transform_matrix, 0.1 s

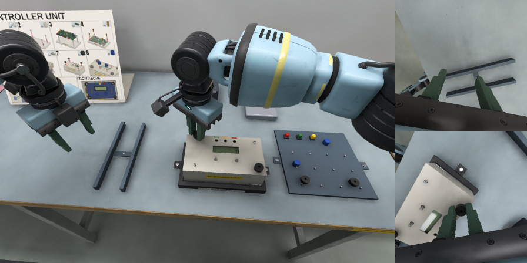R 517 31 903, 1 0 -100, 63 78 0, 19. L 471 319 917, -1 0 -100, 87 -48 -1, 55. Base. Head 4 50. Camera 197 5 1291, 64 5 -77, 7 -100 0
right matrix: -0.775 0.632 0.008 0.517 0.632 0.775 -0.002 0.031 -0.008 0.004 -1.000 0.903; gripper: 0.019
left matrix: 0.484 0.875 -0.012 0.471 0.875 -0.484 0.004 0.319 -0.003 -0.012 -1.000 0.917; gripper: 0.055
base: 0.000 0.000 0.000
head: 0.071 0.871

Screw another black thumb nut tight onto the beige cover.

right matrix: -0.775 0.632 0.009 0.517 0.632 0.775 -0.002 0.031 -0.008 0.004 -1.000 0.897; gripper: 0.000
left matrix: 0.486 0.874 -0.010 0.470 0.874 -0.486 0.004 0.319 -0.002 -0.011 -1.000 0.917
